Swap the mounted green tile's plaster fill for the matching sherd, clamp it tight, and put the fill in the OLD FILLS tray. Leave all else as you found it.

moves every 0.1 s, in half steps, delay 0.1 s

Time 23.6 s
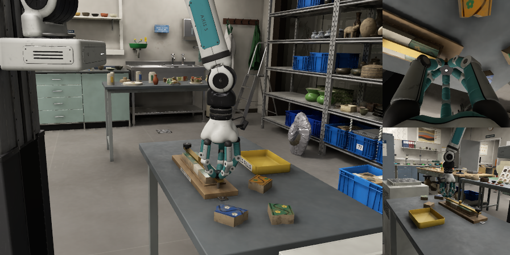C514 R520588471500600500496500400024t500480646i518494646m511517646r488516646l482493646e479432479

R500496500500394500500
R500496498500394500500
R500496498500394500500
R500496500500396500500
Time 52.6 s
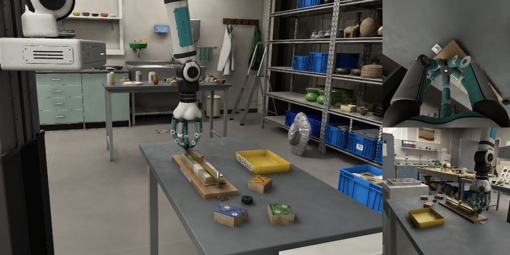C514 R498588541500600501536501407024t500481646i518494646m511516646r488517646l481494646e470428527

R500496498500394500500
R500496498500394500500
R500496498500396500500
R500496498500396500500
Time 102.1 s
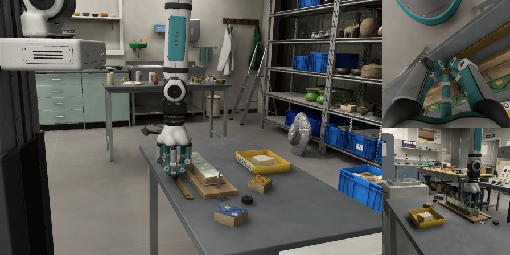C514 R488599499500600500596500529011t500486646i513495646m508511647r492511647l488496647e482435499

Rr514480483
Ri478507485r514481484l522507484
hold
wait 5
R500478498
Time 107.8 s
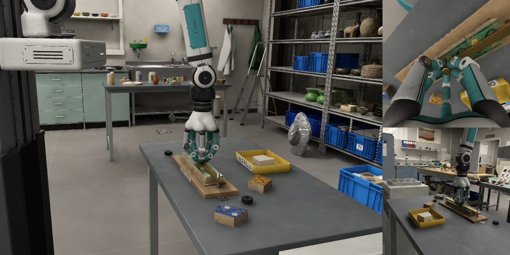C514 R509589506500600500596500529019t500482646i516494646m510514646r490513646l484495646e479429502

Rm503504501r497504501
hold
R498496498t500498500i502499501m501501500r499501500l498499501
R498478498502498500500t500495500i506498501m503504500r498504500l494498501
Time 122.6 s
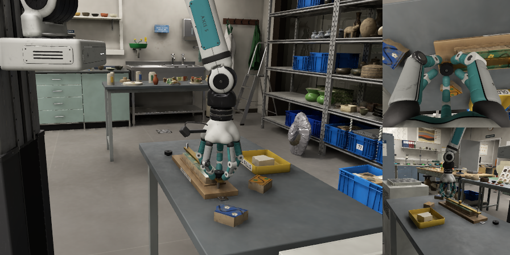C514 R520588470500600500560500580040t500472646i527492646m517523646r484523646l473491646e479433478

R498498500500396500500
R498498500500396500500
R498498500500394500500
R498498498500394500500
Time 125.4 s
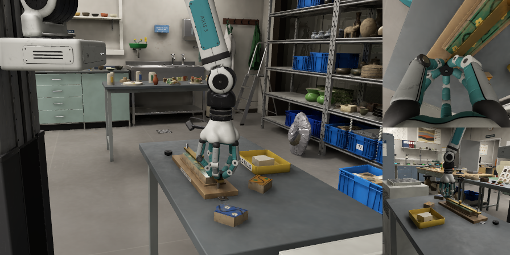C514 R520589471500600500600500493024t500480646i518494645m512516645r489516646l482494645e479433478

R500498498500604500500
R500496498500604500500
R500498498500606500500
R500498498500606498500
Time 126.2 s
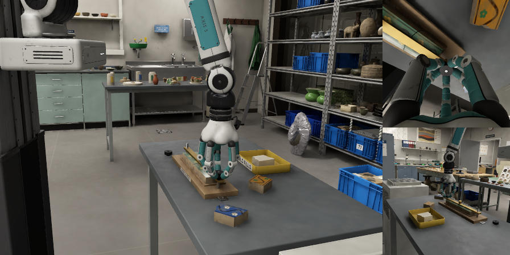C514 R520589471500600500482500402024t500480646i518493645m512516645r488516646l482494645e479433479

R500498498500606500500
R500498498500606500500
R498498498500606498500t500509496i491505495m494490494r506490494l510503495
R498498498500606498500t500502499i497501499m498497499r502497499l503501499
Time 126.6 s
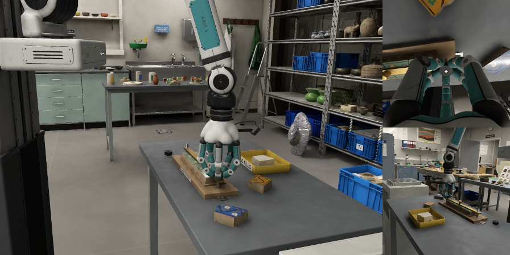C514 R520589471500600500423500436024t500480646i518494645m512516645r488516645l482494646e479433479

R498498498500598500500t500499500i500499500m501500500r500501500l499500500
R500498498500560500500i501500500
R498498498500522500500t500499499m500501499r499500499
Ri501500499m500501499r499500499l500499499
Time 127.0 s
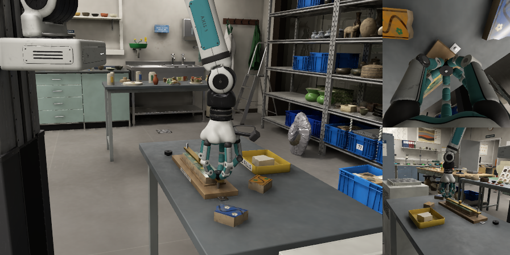C514 R520589470500600500400500496028t500479646i519493646m513517646r487518646l480494646e479433478

Rt500496500i504499500m502503500r498501500l497498500
Rt500496500i504499500r497503500l496498499
R498498500500492500500
R498498500500456500500t500498500i503499500m501502500l497499500
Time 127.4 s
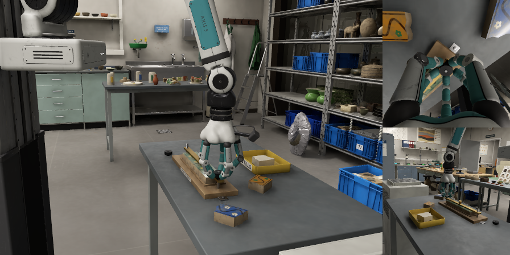C514 R520589470500600500400500498033t500475646i522492645m514520646r486519646l478492646e479433478

R498498500500416500500t500498501i503499501
R498498498500398500500m501502501r499501501l498500501
R498500498500396500500i502500501
R498500498500394500500
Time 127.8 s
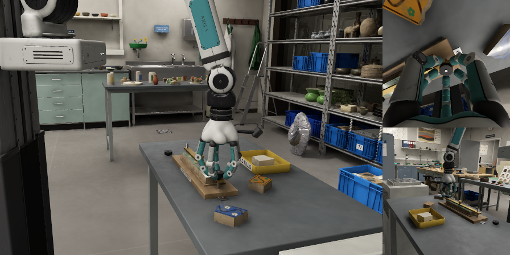C514 R520588470500600500415500448038t500473646i525491646m515521646r484521646l475491646e479432479

R500498500500394500500i501500500
R500498500500396500500
R498498500500396500500i501500500
R498498498500394500500
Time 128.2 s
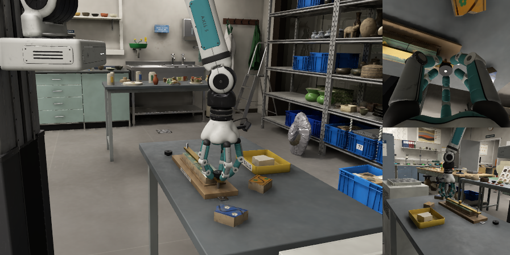C514 R520589470500600500477500403039t500472647i526491646m516522647r483522647l474492646e479433479

R498498498500394500500
R498498498500394500500
R498498500500396500500
R498498500500396500500
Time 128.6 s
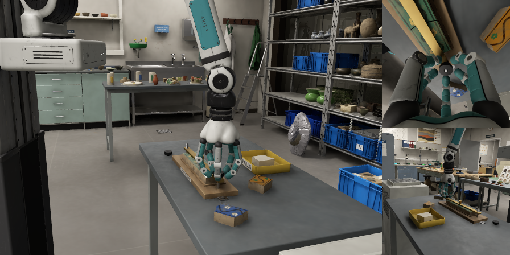C514 R520589470500600500554500416039t500472647i526492646m516522647r483522647l474492646e479432479

R498498500500394500500
R498498498500394500500
R498498498500396500500
R498498498500396500500
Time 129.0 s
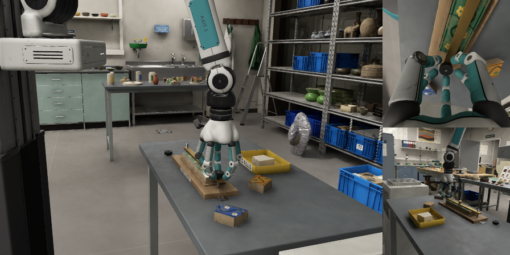C514 R520588470500600500599500488039t500472647i526492646m516522647r483522647l474492646e479432478

R500498500500394500500
R500498500500394500500
R498498500500394500500
R498498498500396500500
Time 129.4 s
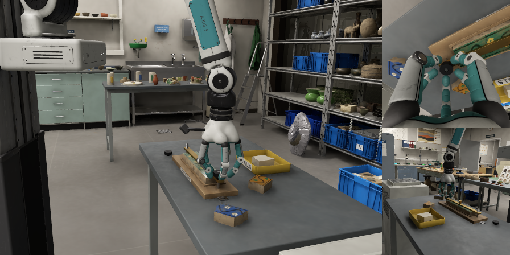C514 R520588470500600500578500563039t500472647i526492646m516522647r483522647l474492646e479432478

R498498498500396500500
R498498498500394500500
R498498500500394500500
R498498500500396500500
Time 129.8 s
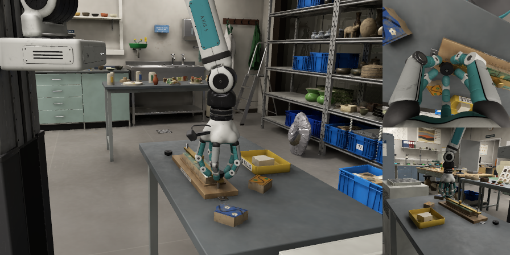C514 R520588470500600500520500598039t500472647i526492646m516522647r483522647l474492646e479432478

R498498500500396500500
R498498498500394500500m500499500r501499500
R498498498500394500500t500504500i497501500m497496500r503497500l503501500
R498498500500396498500t500505500i493502500r504496500l506502500
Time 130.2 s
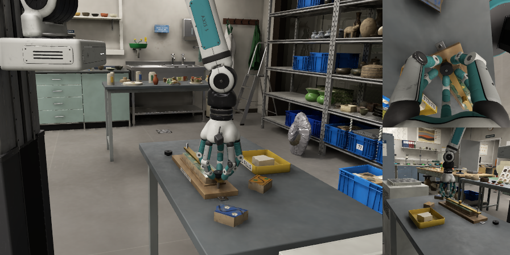C514 R520588470499600500436499577039t500473647i526492646m516522647r484522647l474492646e479432478

R498500500500422498500t500505500i491503500m497496500r503496500l509503500
R498500500500464500500t500505500i495501500m497495500r503495500l504501500
Rt500505500i496501500m497496500r503496500l504501500
R498498498t500501499i497501498m498497498r502497498l503501498
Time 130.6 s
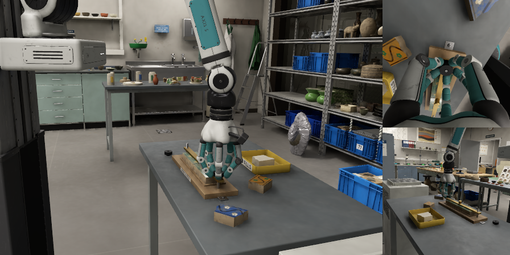C514 R520588470500600500409500541028t500478647i520494647m513518647r487518647l480493647e479432479

Rt500505497i491503495m494493495r505493495l509503495
R500498498500528500500t500509494i485505491m491487491r509487491l515506491
R500498498500570500500t500507496i488504494m493490494r507491494l512505494
R500496498500598500500r507491494
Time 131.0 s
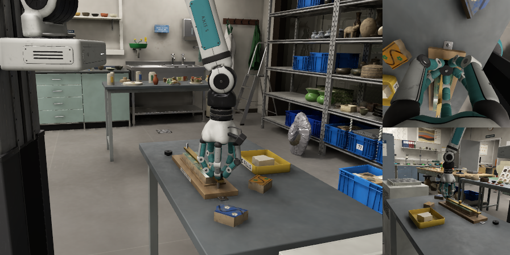C514 R520589470499600500421500562024t500481645i519494646m513516646r488516646l481494646e479433479

R498496498500606500500t500506497i488504494m491491494r507490494l512504494
R498496500500606498500t500508496i485505492m489488492r508487492l515505492
R498496500500606498500t500509495i484505490m488487490r509486490l517505490
R500496498500604500500i484505491r509486491l516505491
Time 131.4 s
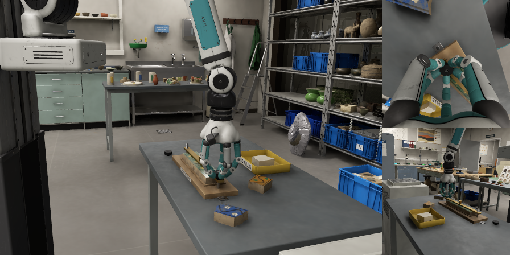C514 R520589470500600500489500599023t500481645i518494646m513516646r489516646l481493646e479432478

R500496498500604500500l516506491
R500496498500606500500
R500496498500606500500
R500496498500606500500
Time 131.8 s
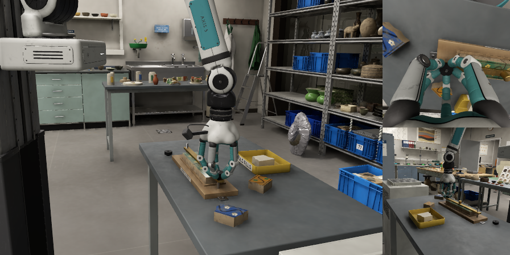C514 R520589470500600500563500577023t500481645i518494646m513515646r489516646l481493646e479433478

R500496498500606500500
R500496498500604500500
R500496498500604500500
R500496498500606498500
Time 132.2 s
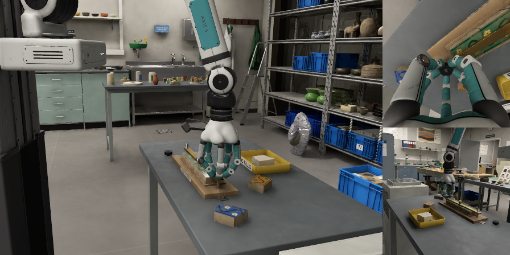C514 R520589471500600500600500510023t500481645i518494646m513515646r489516646l481493646e479433478

R500496498500606498500i484506491m488489491r508487492
R500496498500604500500
R500496498500604500500
R500496498500606500500
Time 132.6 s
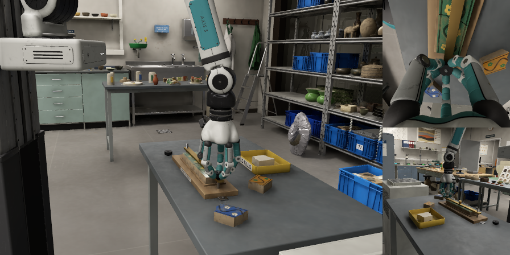C514 R520589471500600500577500436023t500481645i518494646m512515646r488516646l481493646e479433478

R500496498500606500500
R500496498500606500500
R500496498500606498500
R500496498500606498500
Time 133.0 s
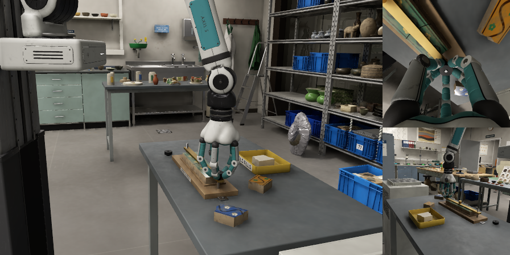C514 R520589471500600500508500400023t500481645i518494646m512515646r488515646l481493646e479433479

R500496498500604500500i484505491l516508490
R500496498500604500500
R498496498500606500500
R498496498500606500500
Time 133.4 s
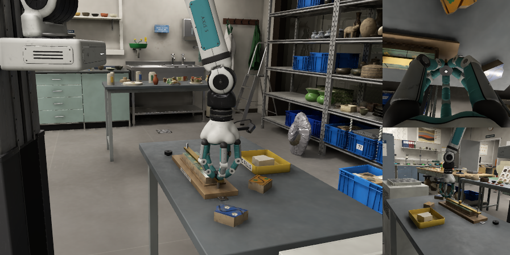C514 R520589471500600500442500418023t500481645i518494646m512516646r488516646l481493646e479433479

R498496498500606500500t500506497i490503495m493493495r506492495l510505494
R498496498500606500500t500501499i498501499m499499499r501498499l502501499
R498496498500592500500t500499500i501500500m500501500r499500500l499500500
R498498498498552500500
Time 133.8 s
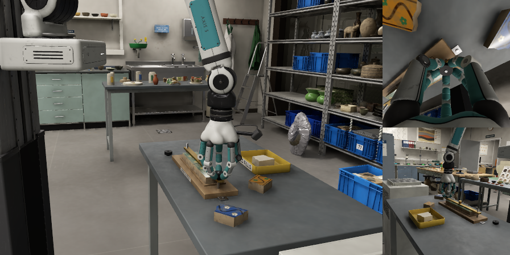C514 R520589470500600500401500483025t500480645i519494646m513516646r488517646l480493646e479433478

Rt500499500i501500500m500500499r500500499
R498498500500502500500t500499500m500501500r500500499l500499500
Rt500496500i504499500m502503500r498503500l497498500
Rt500494500i506498500m503506500r496505500l495498500
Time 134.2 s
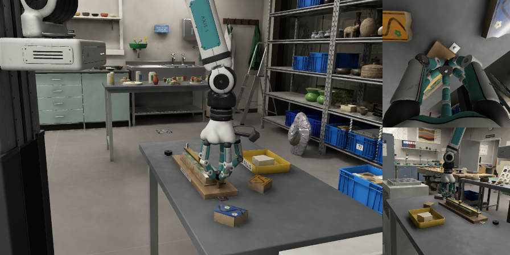C514 R520589470499600500400499498029t500478645i520493646m514518646r487518646l478492646e479433479

Rt500495501m503505500l495499500
R498498500500480500500r498503500
R498498500500440500500
R498498498500410500500t500499500
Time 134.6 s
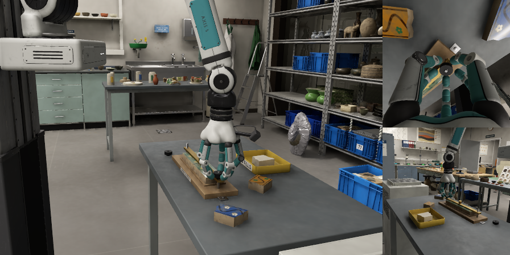C514 R520589471499600500403499477039t500473646i526492646m516523646r483522646l474491646e479433479

R498498498500400500500i501500500
R498498498500400500500
R498498500502400500500
R498498500502400500500
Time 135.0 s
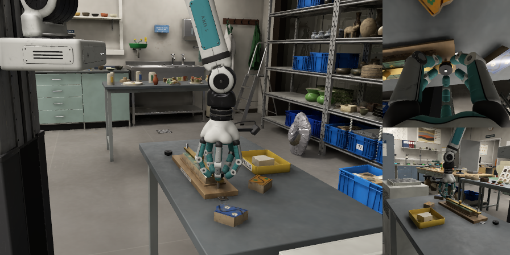C514 R520588470500600499437499422040t500472646i526492646m517523646r483522646l474491646e479433479

R498498498500398500500
R498498498500398500500
R498498500500400500500
R498498500500400500500
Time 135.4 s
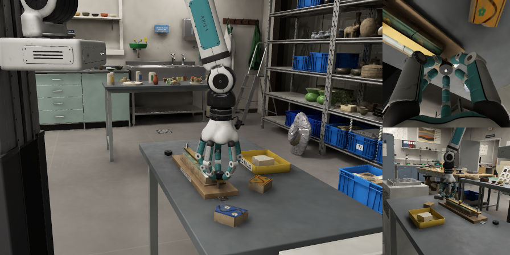C514 R520588470500600500508500400040t500472646i527492646m517523646r483522646l474491646e479432479

R498498500500398500500
R498498498502398500500t500502500i498500500m499498500r501499500l502501500
R498498498502400500500t500506500i494502500m497495500r503496500l506502500
R500498498500418500500t500509500i491503500m495493500r505493500l509503500
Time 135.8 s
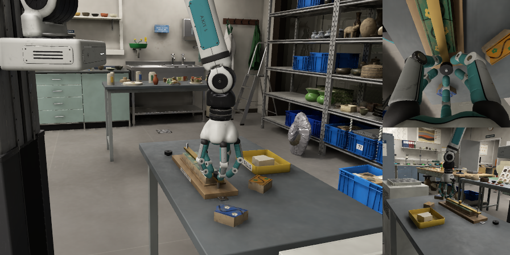C514 R520588470500600500575500433039t500473646i526492646m516522646r484522646l474491646e479432478

R500500500500458500500t500504500i496501500m497497500r502497500l505502500
R498500500500488500500t500504500i495501500m497496500r503497500l505502500
Rt500501499i497501499m499499499r501499499l502501499
Rt500505498i492502496m496494497r505494497l508502496
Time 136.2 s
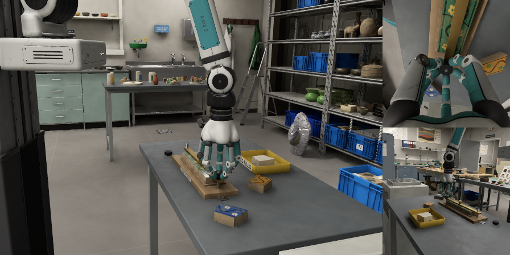C514 R520588471500600500590500457027t500479647i521493647m512517647r487518646l480494647e479432478

R498498498500520500500t500508496i487504493m493491494r507490494l512504493
R498498498500556500500t500509496m493490494r507490494l512504493
R498498498500584500500t500508496
R498498500500594500500i487505493l513502494
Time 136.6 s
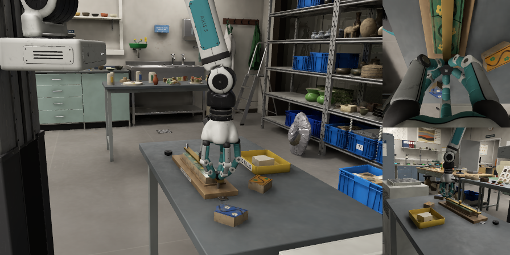C514 R520589471500600500569500428024t500480646i520493646m512516646r488516646l481495646e479433478

R500498500500596500500t500509495i485506492m491490493r507489493l514502493
R500496498500596498500t500510495i483506491m490488492r509487492l516503492
R498496498500596498500t500511494i483506490m490488491l517503490
R498496498500596500500
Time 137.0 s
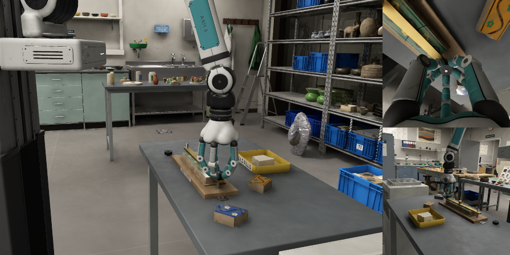C514 R520589471501600500513500401023t500480646i519494646m511516645r488516645l481494646e479432478

R498496498500596500500
R498496500500594500500
R498496498500594500500
R498496498500596500500
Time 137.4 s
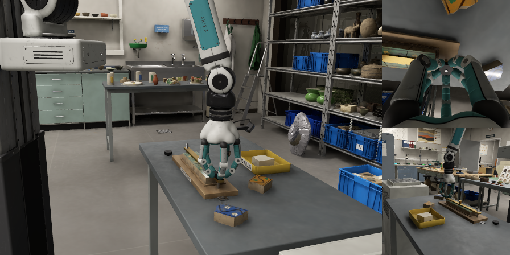C514 R520589471500600500445500417023t500481646i519493646m511515645r488516645l482494646e479432479

R498496498500596500500
R498496498500596500500
R498496498500578500500
R498496498500540500500
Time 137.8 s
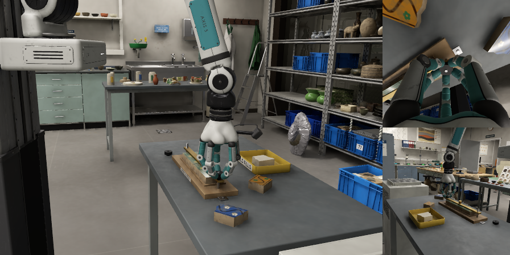C514 R520589471500600500404500472023t500481646i519493646m511515645r488516645l481494646e479433479

Rt500509495i486506492m492491494r508490493l515501492
Rt500510495i484507491m491489493r509488492l517502491
Rt500511494i483507490r510488491
Rt500506497i490504495m495493496r506493496l510501495
Rt500501500i499500500m500499500r501499500l501500500
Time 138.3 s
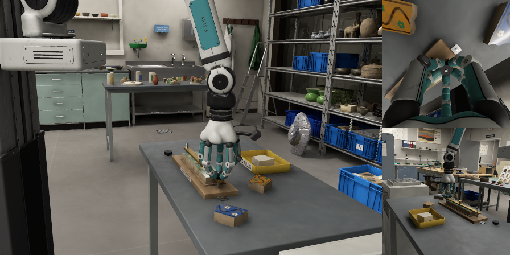C514 R520589471500600500402500482024t500480646i519494646m511516646r488516646l481494646e479433479

Rt500499500i501500500m500501500r500501500l499500500
Ri501500500m500501500r500501500
Rt500499499m500501499r500501499l500500499
Ri501500499m501501499r500501499l500500499
Rt500496499i504499499m503503499r498503499l496499499
Rt500493500i507498500m505506501r495507500l492497500
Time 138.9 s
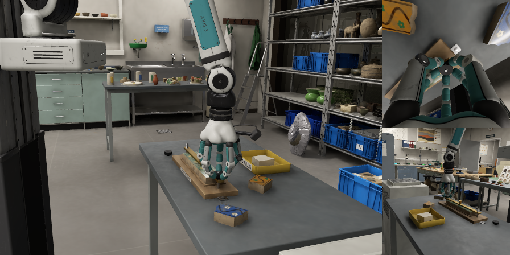C514 R520588470500600500402500482028t500478646i521493646m512517645r486518646l479493646e479432478

R500498500t500493501r496506501
Rm503505501l495498501
R498490500500492500500
R498470500500476500500
